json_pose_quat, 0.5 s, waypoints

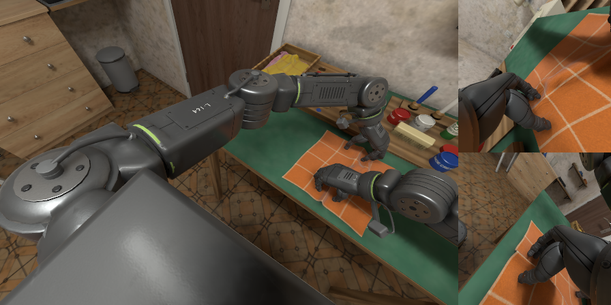R 401 -65 814, 11 3 -99, 16 99 5, 32, tips 13 1 104, 17 43 105, 3 48 105, -10 53 102, -23 54 92. L 574 -120 815, 6 -1 -100, 16 99 0, 45, tips 13 -2 105, 18 -57 108, 4 -62 105, -11 -63 102, -23 -64 92. Base. Head 34 57. Camera 109 37 1281, 45 31 -84, 57 -82 0
{"right": {"position": [0.401, -0.065, 0.814], "rotation": [0.055, 0.082, 0.995, 0.021], "gripper": 0.032, "thumb": [0.013, 0.001, 0.104], "index": [0.017, 0.043, 0.105], "middle": [0.003, 0.048, 0.105], "ring": [-0.010, 0.053, 0.102], "little": [-0.023, 0.054, 0.092]}, "left": {"position": [0.574, -0.120, 0.815], "rotation": [0.032, 0.079, 0.996, -0.004], "gripper": 0.045, "thumb": [0.013, -0.002, 0.105], "index": [0.018, -0.057, 0.108], "middle": [0.004, -0.062, 0.105], "ring": [-0.011, -0.063, 0.102], "little": [-0.023, -0.064, 0.092]}, "base": [0.000, 0.000, 0.000], "head": [0.601, 0.999]}

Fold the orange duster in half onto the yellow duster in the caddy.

{"right": {"position": [0.402, -0.066, 0.811], "rotation": [0.054, 0.082, 0.995, 0.024], "gripper": 0.006, "thumb": [0.015, 0.028, 0.105], "index": [0.017, 0.044, 0.105]}, "left": {"position": [0.575, -0.117, 0.811], "rotation": [0.032, 0.080, 0.996, 0.002], "gripper": 0.040, "index": [0.018, -0.046, 0.105], "middle": [0.004, -0.063, 0.105], "ring": [-0.011, -0.062, 0.102], "little": [-0.023, -0.065, 0.092]}}
